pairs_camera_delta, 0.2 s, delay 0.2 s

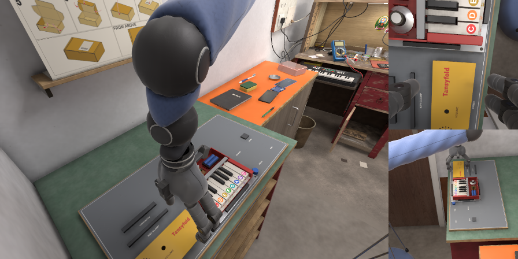R -19 195 455, 5 79 61, 74 38 -56, 91, tips 0 -58 177, 15 56 178, -15 56 178. Camera 524, -4 -80 -60

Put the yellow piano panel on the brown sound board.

position x=-51 y=+59 z=-28 rotation rx=-0.3 ry=-0.1 rz=+0.2 grip=+1 thumb thumb_x=+0 thumb_y=+0 thumb_z=+0 index index_x=+0 index_y=+0 index_z=+0 middle middle_x=+0 middle_y=+0 middle_z=+0
